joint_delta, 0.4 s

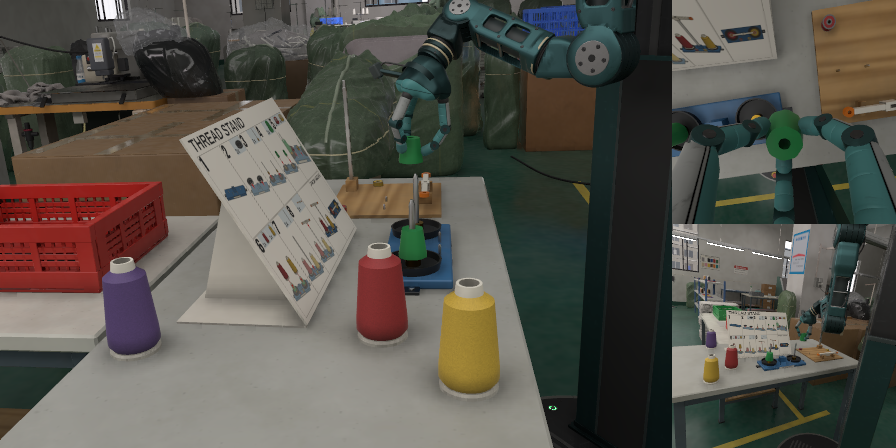R joints 70 -9 121 45 -94 102, 263 -241 909, 15 -16 -98, -96 -26 -11, 34, tips 0 -25 152, 22 13 152, -22 13 152. Torso joints 769. Base. Camera 941 764 1145, -43 -85 -30, -88 47 -6

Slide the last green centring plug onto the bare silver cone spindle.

R408467523501502503486t500510496i489492495m512493495
